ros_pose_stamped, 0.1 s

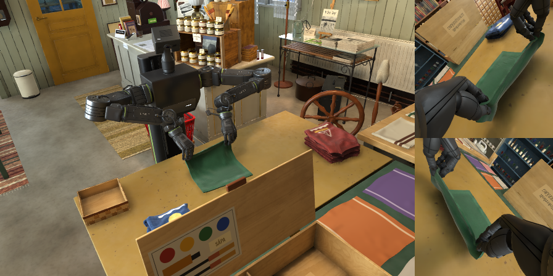R 438 -124 89, -2 0 -100, 95 30 -1, 0, tips 13 36 104, 18 44 106, 4 43 106, -11 39 102, -23 39 92. L 447 78 89, -1 0 -100, -94 35 1, 0, tips 11 -34 104, 18 -43 106, 3 -42 107, -10 -38 102, -23 -39 92. Base. Camera 1516 -608 888, -75 41 -52, 52 85 -8
right_pose: {position: {x: 0.4377, y: -0.1236, z: 0.0890}, orientation: {x: -0.590, y: -0.808, z: 0.004, w: 0.008}}
right_gripper: {position: 0.0000}
right_thumb: {thumb_x: 0.0127, thumb_y: 0.0357, thumb_z: 0.1043}
right_index: {index_x: 0.0185, index_y: 0.0438, index_z: 0.1059}
right_middle: {middle_x: 0.0036, middle_y: 0.0429, middle_z: 0.1057}
right_ring: {ring_x: -0.0108, ring_y: 0.0386, ring_z: 0.1024}
right_little: {little_x: -0.0233, little_y: 0.0395, little_z: 0.0920}
left_pose: {position: {x: 0.4467, y: 0.0778, z: 0.0888}, orientation: {x: 0.571, y: -0.821, z: -0.003, w: 0.006}}
left_gripper: {position: 0.0000}
left_thumb: {thumb_x: 0.0112, thumb_y: -0.0338, thumb_z: 0.1045}
left_index: {index_x: 0.0184, index_y: -0.0429, index_z: 0.1056}
left_middle: {middle_x: 0.0026, middle_y: -0.0420, middle_z: 0.1067}
left_ring: {ring_x: -0.0105, ring_y: -0.0383, ring_z: 0.1025}
left_little: {little_x: -0.0228, little_y: -0.0394, little_z: 0.0915}
base: {forward: 0.0000, left: 0.0000, turn_left: 0.000}

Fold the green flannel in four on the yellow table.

right_pose: {position: {x: 0.4554, y: -0.1244, z: 0.1016}, orientation: {x: -0.593, y: -0.805, z: 0.014, w: 0.020}}
right_thumb: {thumb_x: 0.0197, thumb_y: 0.0741, thumb_z: 0.0775}
right_index: {index_x: 0.0153, index_y: 0.0192, index_z: 0.0925}
right_middle: {middle_x: 0.0042, middle_y: 0.0305, middle_z: 0.0983}
right_ring: {ring_x: -0.0107, ring_y: 0.0393, ring_z: 0.1024}
right_little: {little_x: -0.0228, little_y: 0.0403, little_z: 0.0912}
left_pose: {position: {x: 0.4661, y: 0.0778, z: 0.1013}, orientation: {x: 0.571, y: -0.821, z: -0.011, w: 0.020}}
left_thumb: {thumb_x: 0.0191, thumb_y: -0.0736, thumb_z: 0.0777}
left_index: {index_x: 0.0152, index_y: -0.0204, index_z: 0.0930}
left_middle: {middle_x: 0.0048, middle_y: -0.0273, middle_z: 0.0978}
left_ring: {ring_x: -0.0105, ring_y: -0.0387, ring_z: 0.1024}
left_little: {little_x: -0.0227, little_y: -0.0394, little_z: 0.0916}
base: {forward: -0.0001, left: 0.0002, turn_left: 0.000}
